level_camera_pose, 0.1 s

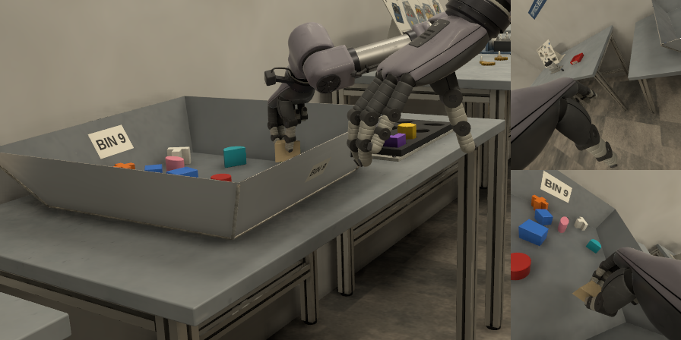R 38 339 1456, -1 100 0, -38 0 92, 21, tips 15 26 124, 22 63 125, 5 62 126, -11 40 59, -27 38 54. L 157 193 777, 0 100 0, 100 0 9, 96, tips 15 12 123, 26 -105 124, 5 -106 125, -16 -106 122, -40 -102 103. Base. Camera 1149, -1 26 97, 100 6 0
R510585614499600500462500592021t500500500i500500500m500500500r500500500l500500500 L539548444500600500600500509096t500500500i500500500m500500500r500500500l500500500 B500500500

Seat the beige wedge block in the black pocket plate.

R513574623500600499455501589007t502516496i499493498m500492497r500501498l500501498
